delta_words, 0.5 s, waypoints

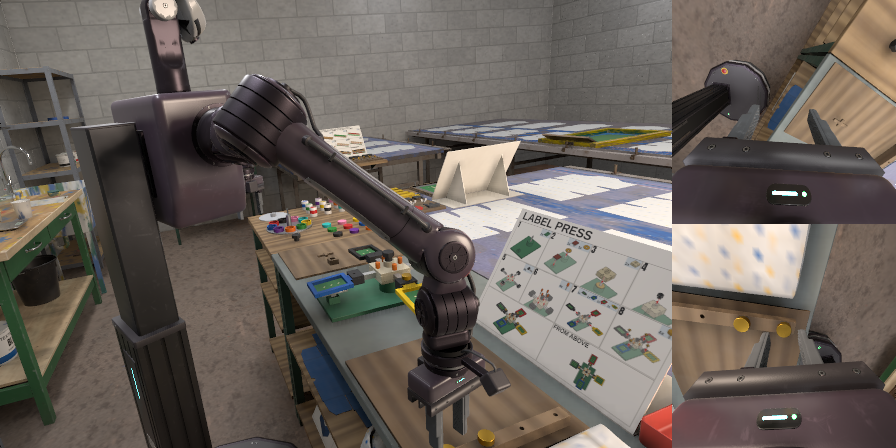R 122 496 513, 0 100 0, -84 0 -55, 40. L -326 363 1396, 0 100 0, 70 0 72, 70. Base. Camera 575, -3 29 96, 100 9 0

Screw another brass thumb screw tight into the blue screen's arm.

R down 32 away 2 ccw 2 L right 0 tipaway 0 open 1 B500500500
